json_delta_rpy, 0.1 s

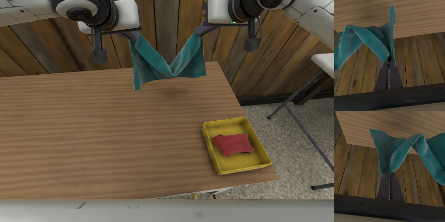R 634 -112 1119, 71 29 -64, -28 95 13, 5. L 602 112 1120, 76 -10 -64, 2 99 -13, 6. Base. Head 0 55. Camera 143 0 1352, 58 0 -81, 0 -100 0

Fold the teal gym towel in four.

{"right": {"position": {"x": -7.7, "y": 5.3, "z": 11.3}, "rotation": {"roll": 0.1, "pitch": -0.7, "yaw": 0.1}, "grip": 0.03}, "left": {"position": {"x": -6.8, "y": 4.9, "z": 12.0}, "rotation": {"roll": 0.0, "pitch": -0.7, "yaw": 0.0}, "grip": 0.03}}
